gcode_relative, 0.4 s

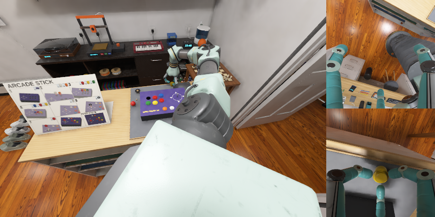R 321 -727 38, 0 0 -100, -94 -34 0, 36, tips 0 -26 132, 22 13 133, -22 13 133. L 402 206 472, 0 0 -100, 0 -100 0, 142, tips 0 82 147, 71 -41 147, -71 -41 147. Base. Head -62 52. Camera 59 -69 604, 28 -55 -79, -89 -46 0

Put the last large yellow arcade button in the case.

T1 G91 G1 X0.0 Y0.0 Z0.0 A0.0 B0.0 C0.0 S23.4
T1 M100 (thumb) 0.0 6.7 0.0
T1 M100 (index) -6.2 -3.5 0.1
T1 M100 (middle) 5.7 -3.8 0.1
